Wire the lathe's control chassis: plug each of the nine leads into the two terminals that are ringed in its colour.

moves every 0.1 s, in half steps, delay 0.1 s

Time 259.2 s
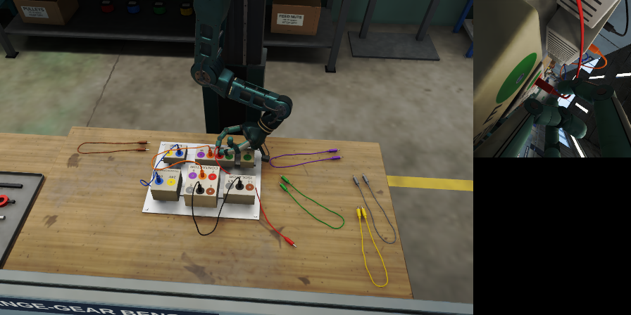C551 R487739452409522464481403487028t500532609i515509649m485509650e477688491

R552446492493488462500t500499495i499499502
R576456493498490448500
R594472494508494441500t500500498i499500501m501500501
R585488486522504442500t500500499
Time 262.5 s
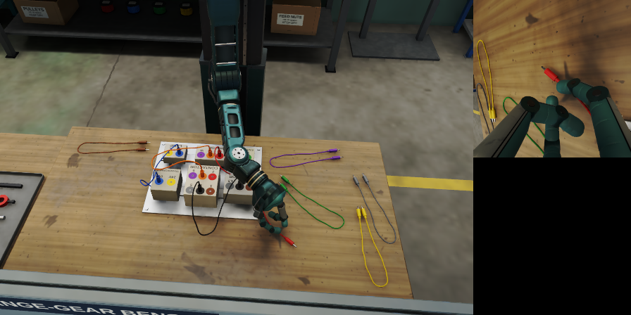C551 R532747383540582459442557558024t500530606i514508652m486508652e492689479

R505512492
R509522485
R511528485
R509528485
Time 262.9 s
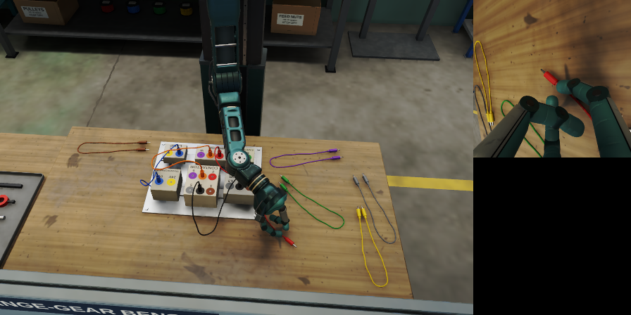C551 R534750381541582459442557558025t500530606i514508652m486508652e492688476

R507526489
R504520494
R502514498
R502510500
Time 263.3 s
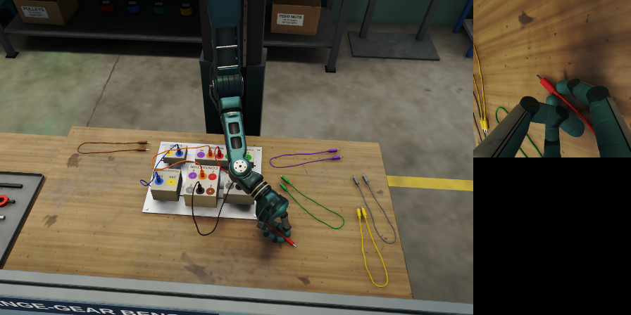C551 R535754379541582459443558558023t500530606i513508652m487508652e493687471

Ri501501501m498501501
Ri502501502m497502502
Ri503502503m496503503
Rt500499498m495503503
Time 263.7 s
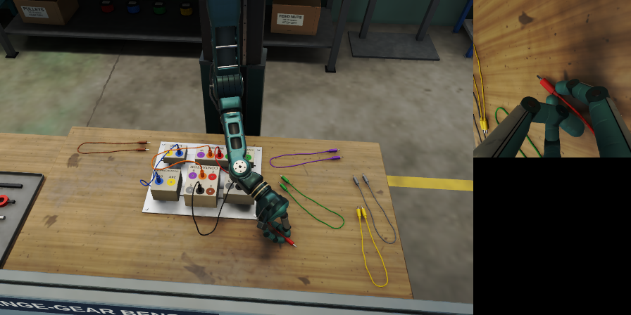C551 R535754379541582459443558558022t500530607i512507652m488507652e493687470

Ri493496499m507496499
Ri488493493m512493493
Ri490494493
R500506500i494497496m506497496
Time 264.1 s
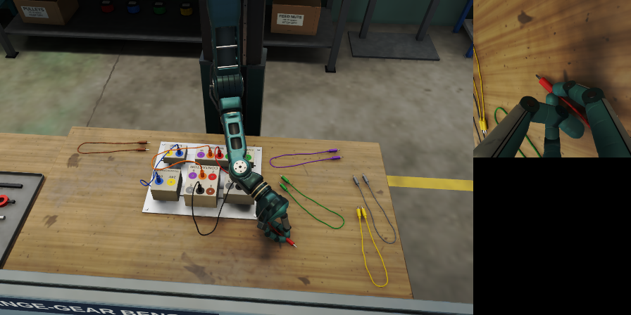C551 R535755379541582459442558558015t500529605i508505651m491505651e493687470

R500504500t500501501m505498497
Rt500501502i495498498
Rt500500501
hold
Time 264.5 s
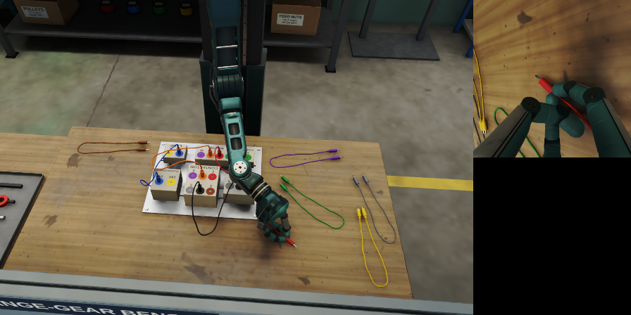C551 R535755379541582459442558558016t500529606i508505650m491505650e493687470

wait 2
R500508500t500500499
R500510500
R500512500t500501500
R500508500t500500501
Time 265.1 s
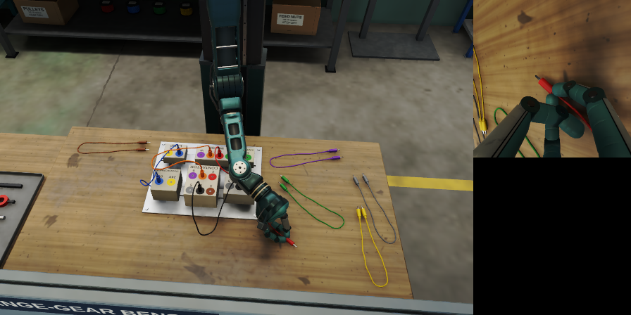C551 R535755379541582459443558558016t500529605i508505650m491505650e493687470

R500496500
R500480500t500500501
R500466500m506497497
R500462502t500500499i493496496m507496496
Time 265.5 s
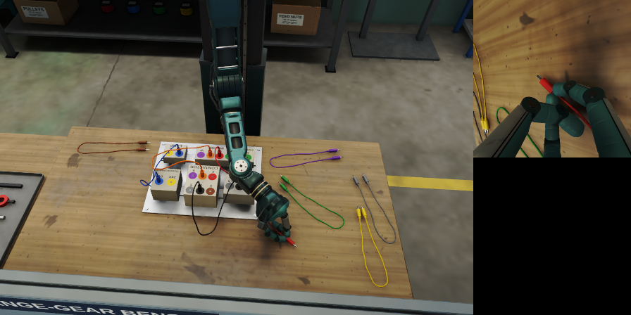C551 R535753378540582459442557558016t500529606i509505651m491505650e493688471

R498476504t500500498i491495495m508495495
R500490502i490494494
Rm509495495
Rt500500501m509495494
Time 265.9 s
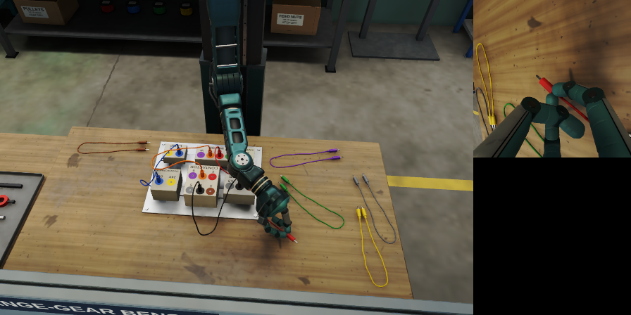C551 R535749379540582459442557558016t500529605i508505650m492505650e493688474

R500500498
hold
hold
R498498500
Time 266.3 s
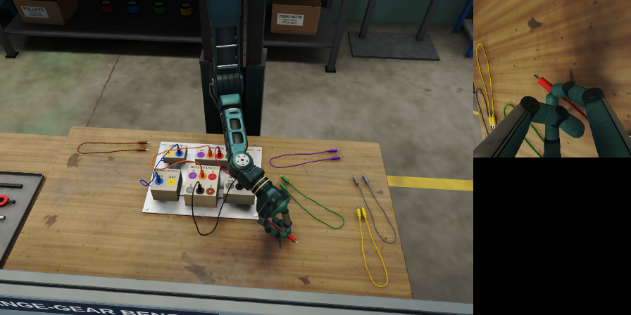C551 R535749379540582459442557558014t500530606i506504650m492504649e493688474

hold
R500500498
hold
hold
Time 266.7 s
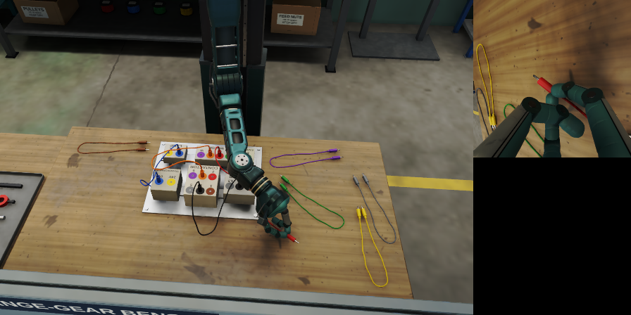C551 R535749379540582459442557558014t500529606i506504650m492504649e493688474

R498486504
R495470514498496504500
R487456543497480514500
R477452572496462528500
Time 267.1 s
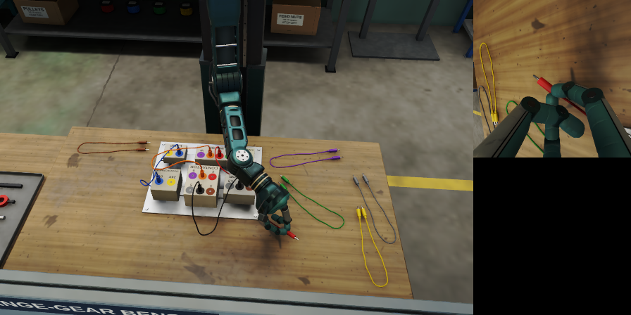C551 R534744381540582460439556556014t500530606i506504650m492504649e492688476

R470454588497450540500
R468458592499442548500
R470462588502442554500
R474464582502444558500
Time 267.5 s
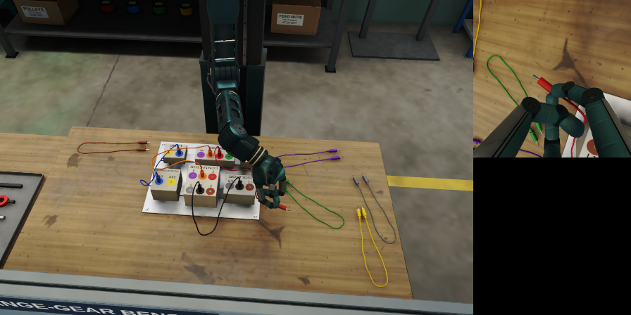C551 R528735399526592470410535527014t500529606i506504650m492504649e491689486

R475466578504448564500
R475466578505452566500
R473466578503458570500
R469466576501464572500
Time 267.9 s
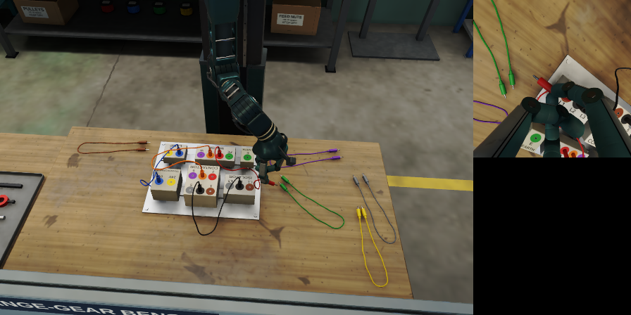C551 R521728415492596474401490492014t500530606i506504650m492504649e490689490

R461466571499470576500
R450466562495478577500
R438468530485486575500
R427472495475492572500
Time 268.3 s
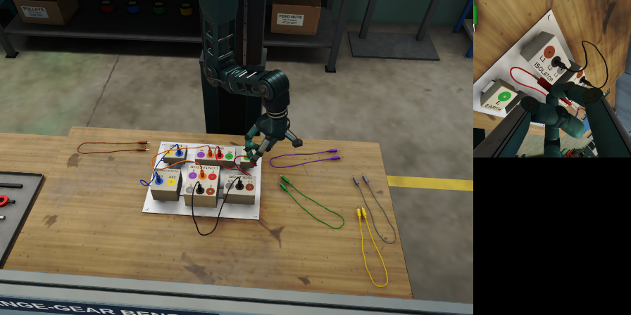C551 R510720429449579466423441477014t500530606i506504650m492504649e487689491

R410480478479498568500
R398492477488506563500
R409518484497510548500
R429544491500508530500
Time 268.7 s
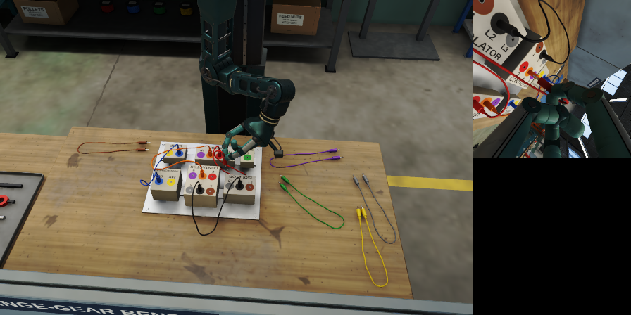C551 R490716425420543458458410487014t500529606i506504650m492504649e484688493

R460552497501504514500
R486546499
R500528500
hold
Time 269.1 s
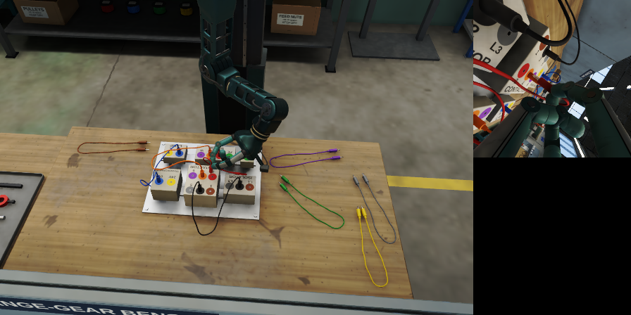C551 R483725424415535461467406488014t500530606i506504650m492504649e484688495

hold
hold
R500500500505500490500
R500502500509500481500
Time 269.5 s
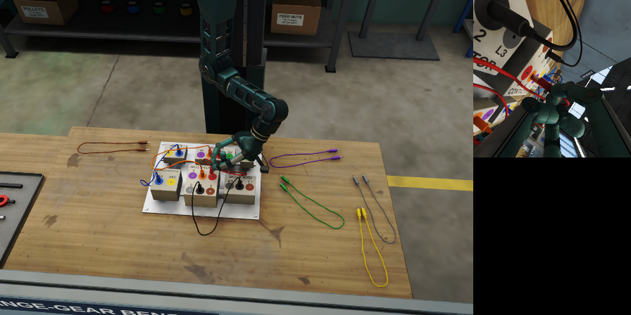C551 R483726424415536461466407487014t500529606i506504650m492504649e484688495

R500506500507500485500
R500508500504500494500
R500510498
R500514498
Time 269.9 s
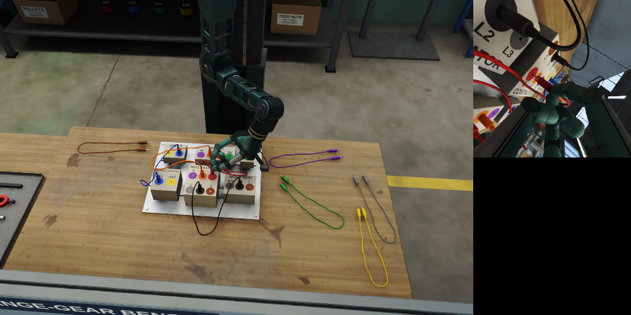C551 R483727424419545462458411483014t500530606i506504650m492504649e484688496

R500514500
R500512500
R500508500
hold
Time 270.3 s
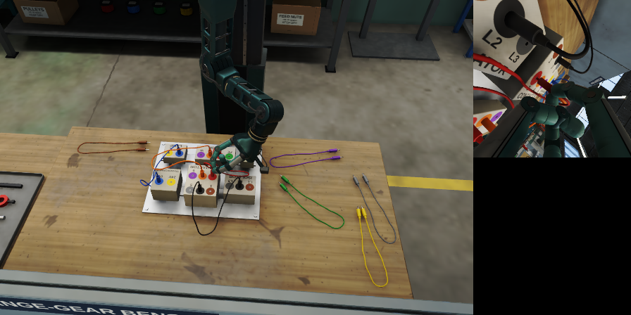C551 R483730424419545462459411483014t500530606i507504650m492505649e484688496

hold
Rt500500499i510506501m491505499
Ri509505499
Ri509505499m491505499
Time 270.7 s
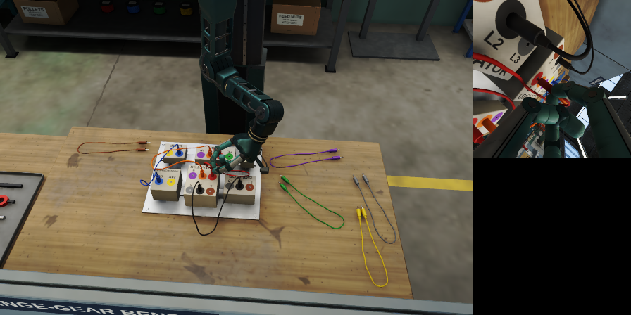C551 R483730424419545462458411483018t500529605i509505649m490506648e484688496

Ri506503502m496503502
Ri501501504m500500504
Rt500500501i499499503m504498503
Rt500500502m503498503
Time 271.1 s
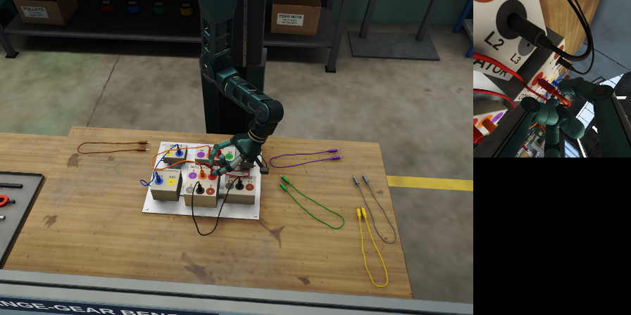C551 R483730424419545462458411483028t500529605i517510652m483510651e484688496

Ri498499500m502499501
hold
hold
R496498500
R492496499
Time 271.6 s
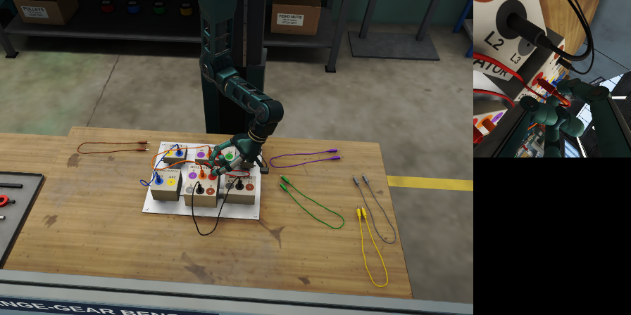C551 R483730424419545462458411483025t500530607i514508652m486508652e484688496

R494496498
hold
hold
Ri491495499m509495499
Ri482490489m518490489
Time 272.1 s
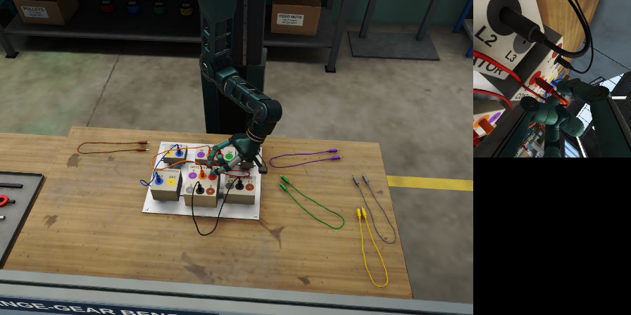C551 R482730424419545462458411483025t500529607i514508652m486508652e484688496

Ri482490488m518490488
Ri482490488m518490488
Ri483490487m517490487
Rt500500499
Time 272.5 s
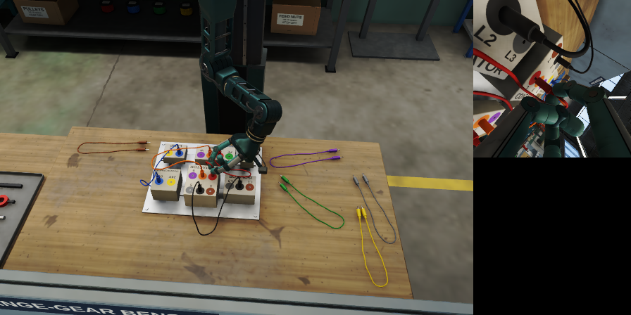C551 R482730423419545462458411483016t500529607i508505650m492505650e484688496

hold
hold
hold
R500506500
R500512500
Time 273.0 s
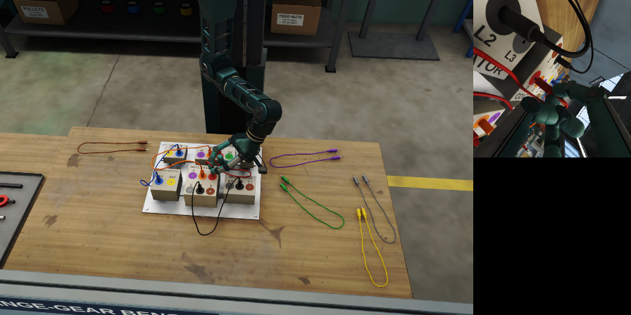C551 R482730423419545462458411483016t500529606i508505650m492505650e484688496

R500522500
R500530500
R500526500
R502516502
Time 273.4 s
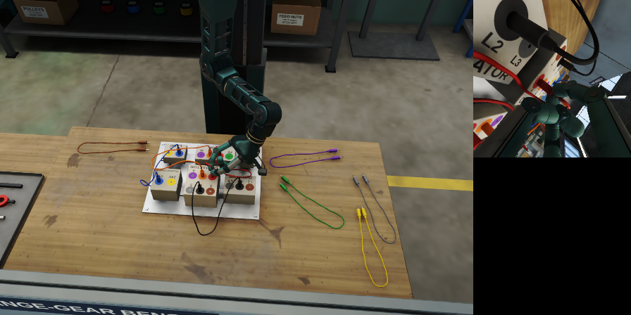C551 R482732423419544462459410484016t500529606i508505649m491505650e484688496

R502508502
R502500502
R500498500
hold
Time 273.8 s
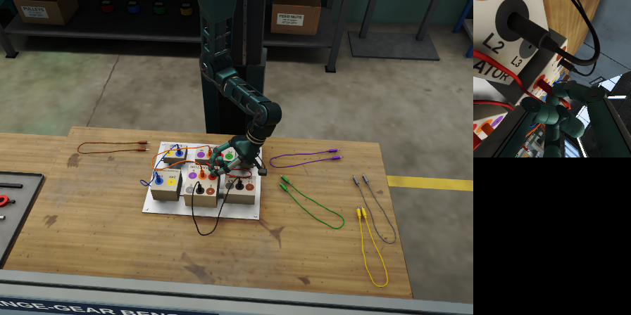C551 R482732423419545462459410484016t500529606i508505649m491505650e484688496

hold
R502502502
Rt500500501i500500498m501499497
Ri509505499m491505499
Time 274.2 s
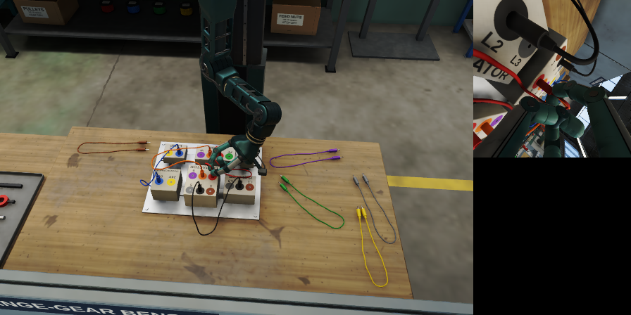C551 R482732423419545462458411483016t500529606i508505649m491505650e484688496

Rt500500499
Rt500500498i509505498m491505498
Ri503502502m497501502
Ri498499503m502499503
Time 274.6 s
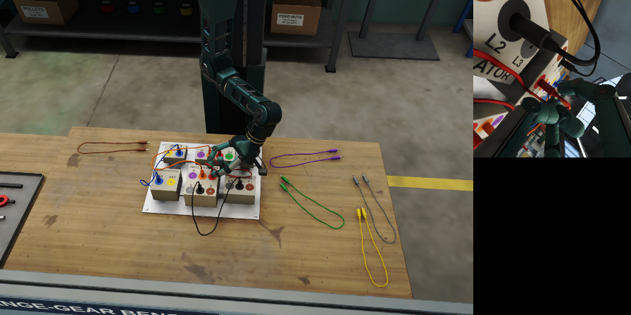C551 R482732424419545462458411483029t500529605i516509647m483510648e484688496

Ri494497502m506497502
Rt500500501i496498502m504498502
Rt500500502i498499502m502499502
Ri500500502
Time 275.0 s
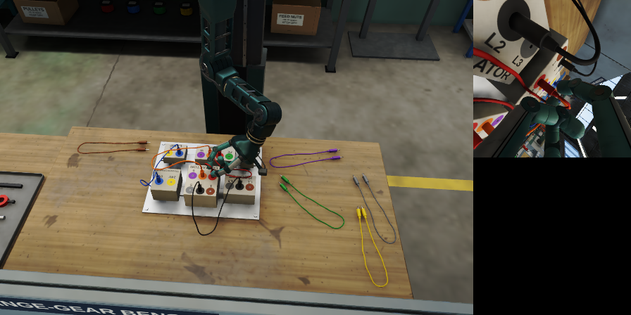C551 R482732424419545462458411483025t500529605i514508650m486508651e484688496

hold
hold
R513496509
R529488520
R546464527498498498500
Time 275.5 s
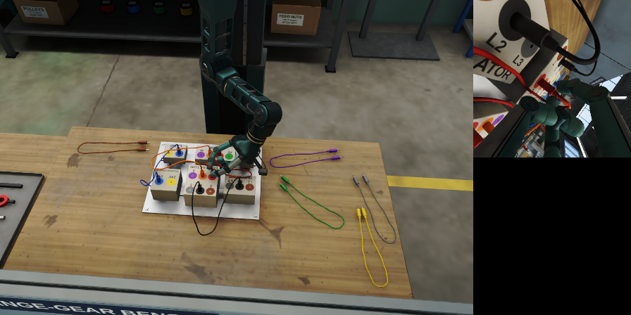C551 R483732424419545462458411483025t500530606i514508652m486508652e484688496

R558444524495496490500
R579446509496492470500
R596464491500488448500
R599486485510490435500
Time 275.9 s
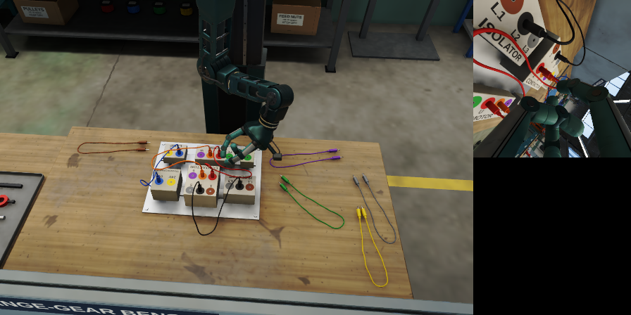C551 R496723429425552459450415483025t500529607i514508652m486508652e483688494

R593500488519492431500
R591512488531492432500
R593524486540490437500
R587542484549484449500
